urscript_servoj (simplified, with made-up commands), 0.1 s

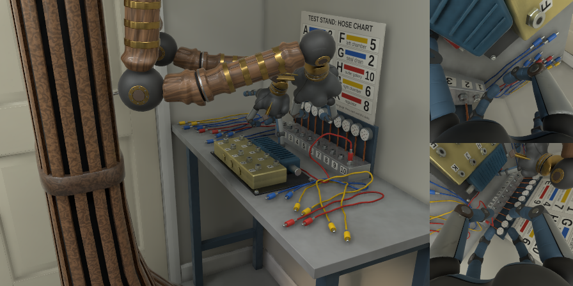R joints 35 -14 -14 121 40 -93 -22, 527 -193 1094, 42 56 -71, 87 -4 48, 52, tips 0 -35 179, 36 0 179, 0 36 179, -36 0 179. L joints -10 11 -17 76 -24 -102 28, 557 171 916, -3 52 -85, -100 -6 0, 17, tips 0 18 162, 145 0 158, 0 -19 163, -146 0 157. Torso joints 678. Camera -202 -1204 1485, 35 86 -38, 92 -39 -3
right: servoj([0.6167, -0.2400, -0.2386, 2.1103, 0.6935, -1.6240, -0.3806])
right: rq_move(187)
right: set_thumb([0.000, -0.035, 0.179])
right: set_index([0.036, 0.000, 0.179])
right: set_middle([0.000, 0.036, 0.179])
right: set_ring([-0.036, 0.000, 0.179])
left: servoj([-0.1778, 0.1862, -0.2989, 1.3348, -0.4254, -1.7878, 0.4929])
left: rq_move(232)
left: set_thumb([0.000, 0.018, 0.162])
left: set_index([0.145, 0.000, 0.158])
left: set_middle([0.000, -0.019, 0.163])
left: set_ring([-0.146, 0.000, 0.157])
set_torso([0.678])

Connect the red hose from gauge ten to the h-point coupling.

right: servoj([0.6288, -0.2405, -0.1896, 2.0960, 0.8159, -1.6911, -0.5321])
right: set_ring([-0.035, 0.000, 0.179])
left: servoj([-0.1790, 0.1873, -0.3007, 1.3305, -0.4301, -1.7888, 0.4921])
left: set_index([0.140, 0.000, 0.163])
